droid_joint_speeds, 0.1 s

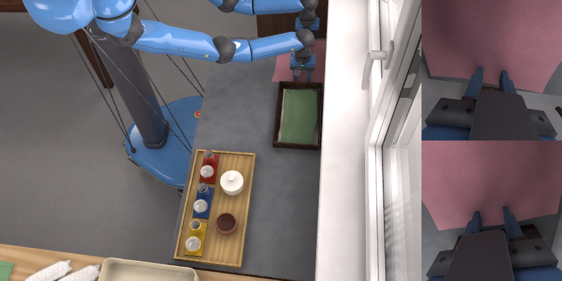R joints -25 46 36 0 -83 -64, 624 33 13, 0 0 -100, 100 -3 0, 43. L joints 2 34 59 0 -93 -93, 632 233 13, 0 0 -100, -100 3 0, 34. Torso joints 601. Base. Camera 645 -1162 1479, -20 50 -84, 98 16 -14

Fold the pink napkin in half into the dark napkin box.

[0.00, -0.01, 0.01, 0.00, -0.01, 0.00, 0.54, 0.00, 0.00, 0.01, 0.00, 0.00, 0.00, 0.53, 0.000, 0.000, 0.000, 0.00]
